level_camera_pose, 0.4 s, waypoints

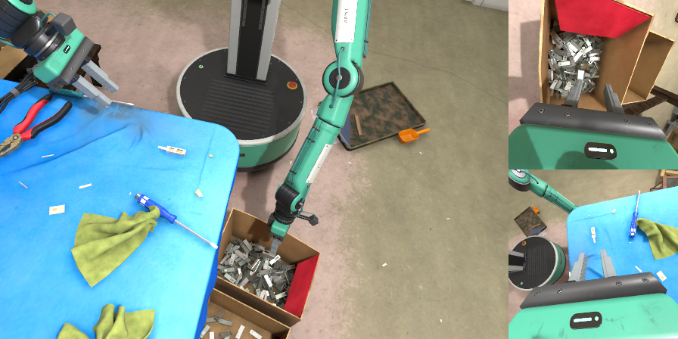R -230 583 533, 65 75 -12, -17 0 -98, 28. L 200 1192 471, -8 92 -39, -40 -39 -83, 43. Camera 1489, 9 84 54, 99 -11 0
R443646383565575488483500402028 L550798368492592461460461417043

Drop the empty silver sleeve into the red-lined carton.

R443646383566575488483499401028 L550796368492592461460461417042
